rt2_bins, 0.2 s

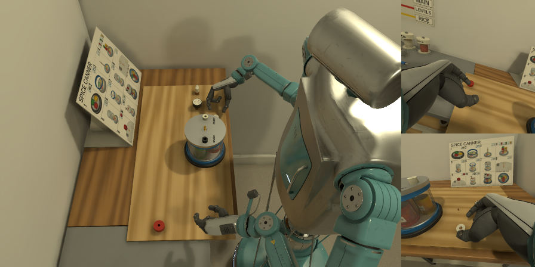R 319 -418 53, 18 69 -71, 97 -24 0, 27, tips 14 18 125, 15 76 125, 7 44 74. L 377 92 150, 40 -71 -58, -87 -49 0, 20, tips 15 -23 124, 15 -71 125, 7 -43 74. Base. Camera 385 593 1180, 0 -62 -79, -100 1 -1

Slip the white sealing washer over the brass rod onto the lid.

0 128 128 128 128 129 127 184 128 128 128 128 128 128 128 128 128 128 128 128 128 128 128 203 128 128 128 128 128 128 128 128 128 128 128 128
